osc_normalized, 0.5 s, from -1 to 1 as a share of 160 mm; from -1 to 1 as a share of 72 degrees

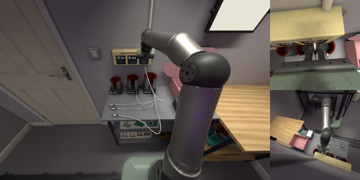R 664 69 1156, 49 0 -87, 0 -100 0, 16. Base. Head -1 43. Camera 13 149 1471, 73 -1 -68, -1 -100 0

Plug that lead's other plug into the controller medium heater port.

[-0.052, -0.003, 0.000, 0.000, 0.000, 0.000, 1.00, 0.000, 0.000, 0.000, 0.000, 0.000]
